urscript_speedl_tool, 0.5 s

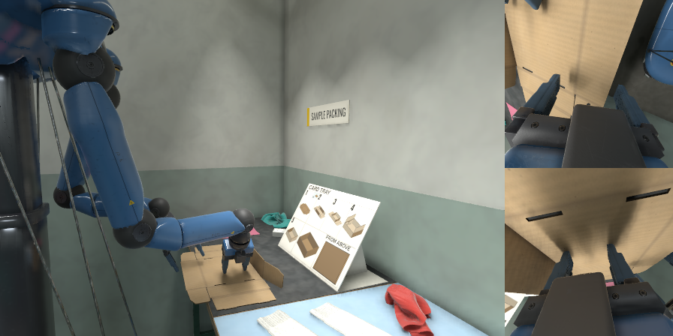R -64 441 1005, -15 86 48, -95 1 -30, 60. L -234 441 1066, 42 90 14, -85 44 -27, 94. Base. Camera 462, 0 10 100, 100 1 0

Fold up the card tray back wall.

speedl(in_tool([0.002, 0.000, 0.004, 0.00, 0.00, 0.00]), a=5) # right
rq_move(92) # right
speedl(in_tool([0.003, 0.000, 0.014, 0.03, 0.01, 0.00]), a=5) # left
rq_move(0) # left
set_base([0.000, 0.000, 0.000])
